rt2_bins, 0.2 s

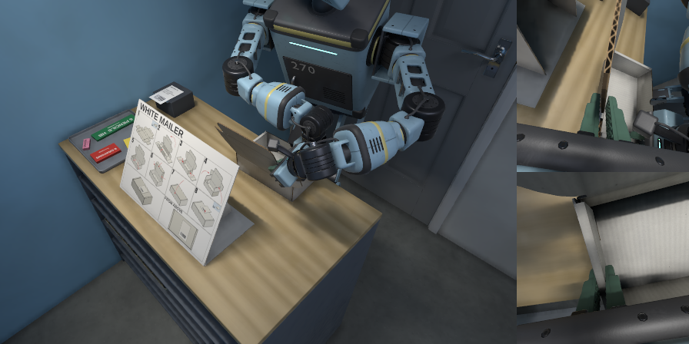R 448 152 47, 1 -1 -100, -16 -99 1, 9. L 576 99 164, -30 -69 -66, -95 15 28, 10. Base. Camera 1184 434 836, -60 -38 -71, -53 85 -2

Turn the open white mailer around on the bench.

0 128 128 128 128 128 128 255 126 128 129 130 133 128 238 128 128 128
